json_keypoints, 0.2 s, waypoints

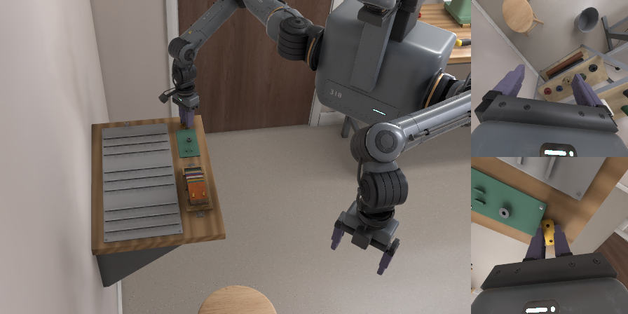R 121 -594 16, 7 8 -99, -19 -98 -10, 21. L 584 220 412, 0 0 -100, 0 100 0, 94. Base. Camera 1282 328 1331, -60 -37 -71, -56 83 5
{"right": {"points": [111.8, -604.1, 135.0, 124.5, -573.7, 17.7, 116.6, -614.1, 13.7]}, "left": {"points": [584.4, 219.6, 532.5, 584.3, 276.6, 412.5, 584.3, 162.6, 412.5]}, "base": [0.0, 0.0, 0.000]}

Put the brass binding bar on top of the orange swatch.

{"right": {"points": [118.3, -597.1, 160.0, 130.9, -568.8, 42.5, 123.4, -605.3, 38.9]}, "left": {"points": [584.4, 219.4, 532.4, 584.2, 276.4, 412.4, 584.3, 162.4, 412.5]}, "base": [-0.2, 0.0, 0.000]}
